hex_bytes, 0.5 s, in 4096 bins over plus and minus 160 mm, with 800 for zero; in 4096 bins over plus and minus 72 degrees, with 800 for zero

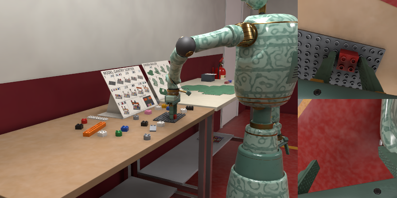R 872 763 1928, 28 96 -7, -84 21 -51, 110. L 132 419 1669, 1 100 0, -41 0 -91, 42. Base. Camera 1301, 0 19 98, 100 1 0

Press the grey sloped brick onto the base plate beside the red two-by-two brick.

8008008008008008000007D19EF639800802970962800800800
